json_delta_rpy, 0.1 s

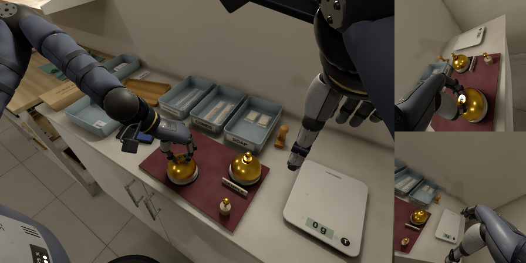R 500 -244 1206, 0 0 -100, 100 0 0, 96, tips 15 -12 123, 21 106 124, 4 106 125, -13 107 122, -28 104 102. L 458 28 947, 0 0 -100, -80 59 0, 16, tips 15 -30 124, 24 -61 125, 6 -62 125, -10 -42 56, -22 -41 51. Camera 265 -272 1409, 46 52 -72, 71 -70 -5

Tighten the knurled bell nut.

{"left": {"rotation": {"roll": 0.0, "pitch": 0.1, "yaw": -6.8}, "grip": 0.02, "thumb": {"thumb_x": 0.4, "thumb_y": -1.0, "thumb_z": -0.5}}}
